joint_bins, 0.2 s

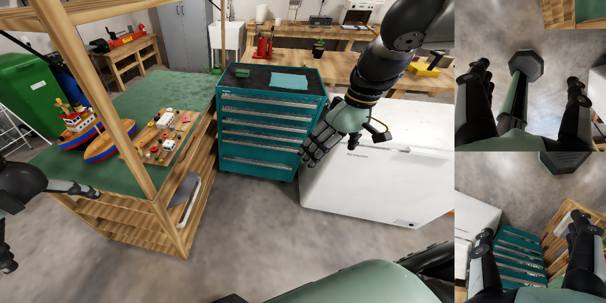R joints 1 130 10 126 -70 37 46, 380 -399 1132, 0 1 -100, 0 100 1, 126, tips 0 -75 145, 23 74 147, 0 74 147, -23 74 147. L joints 153 51 -124 135 -77 38 -66, 373 244 1139, 0 1 -100, 60 -80 0, 126, tips 0 76 145, 23 -74 147, 0 -74 147, -23 -74 147. Torso joints 741. Base. Head -17 44. Camera 133 -29 1471, 68 -21 -70, -30 -95 0

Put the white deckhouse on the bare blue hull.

127 128 128 127 128 128 128 255 128 128 128 128 128 128 128 128 128 128 128 128 128 127 128 128 128 128 128 255 128 128 128 128 128 128 128 128 128 128 128 128 128 124 147 121 128 128
